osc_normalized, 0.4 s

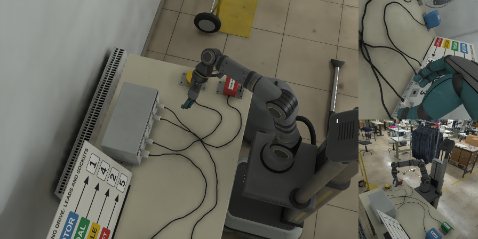R 482 -53 160, 37 0 -93, 4 100 2, 48, tips 13 9 104, 18 70 105, 4 70 105. Base. Camera 317 716 1633, 11 -42 -90, -97 -26 0

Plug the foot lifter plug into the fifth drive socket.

done
